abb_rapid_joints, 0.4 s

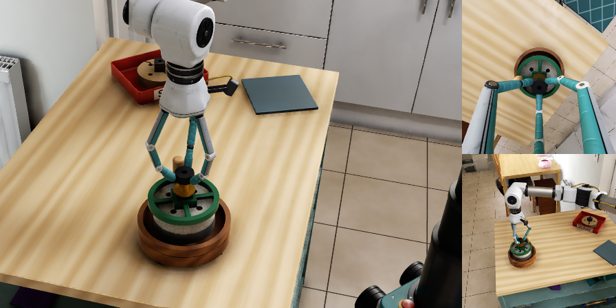R joints 78 31 -71 61 -106 95 163, 674 -197 156, 0 0 -100, 72 70 0, 30, tips 0 -20 198, 19 11 199, -18 11 199. Torso joints 431. Base. Camera 1166 629 932, -46 -65 -60, -83 55 4
MoveAbsJ [77.7,31.3,-71.4,61.0,-106.3,94.7,163.1], vmax, fine, tool0;
g_MoveTo 29.5;
Set_thumb [0.0,-20.4,197.9];
Set_index [19.0,10.7,198.7];
Set_middle [-18.0,11.2,198.5];
Set_torso [431.3];
Set_base [0.0,0.0,0.0];

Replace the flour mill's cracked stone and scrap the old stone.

MoveAbsJ [77.7,31.2,-71.4,60.8,-106.4,94.7,163.7], vmax, fine, tool0;
g_MoveTo 14.5;
Set_thumb [0.0,-7.5,193.9];
Set_index [-1.0,1.7,191.7];
Set_middle [-1.0,-1.9,191.5];
Set_base [-0.1,0.1,0.0];
